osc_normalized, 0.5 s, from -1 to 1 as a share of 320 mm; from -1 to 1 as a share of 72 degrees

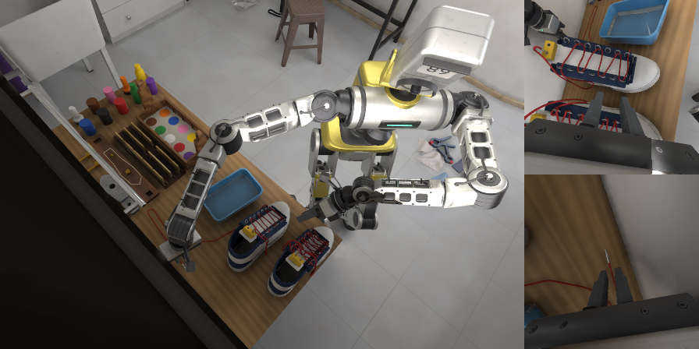R 420 -648 829, 12 -16 -98, 59 -78 20, 13. L 317 -264 918, 10 -69 -72, -58 55 -60, 28. Base. Camera 692 -449 1859, -49 5 -87, 2 100 5

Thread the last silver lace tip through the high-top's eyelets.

[0.004, -0.009, -0.066, -0.009, -0.004, 0.004, 0.76, 0.000, 0.000, 0.000, 0.000, 0.000, 0.000, 0.49, 0.000, 0.000, 0.000]
